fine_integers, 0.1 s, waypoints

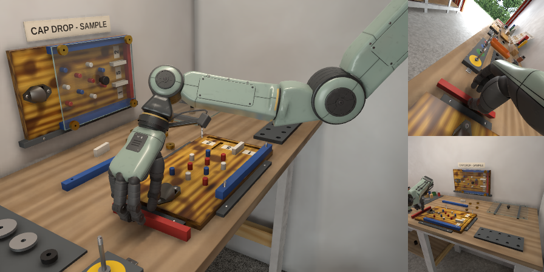R 220 609 46, 0 0 -100, -65 76 0, 27, tips 20 33 149, 31 80 149, 8 79 150, -14 49 79. Base. Camera -375 684 455, 87 -30 -39, -32 -95 0
22003,60893,4562,-10940,29431,-72,2738,1959,3288,14856,3060,7956,14943,797,7917,14953,-1361,4851,7936,0,0,0

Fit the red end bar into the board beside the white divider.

22056,60747,4085,-10935,29415,-18,2748,1890,3216,14862,3064,7961,14941,793,7893,14938,-1358,4850,7946,116,-1,8
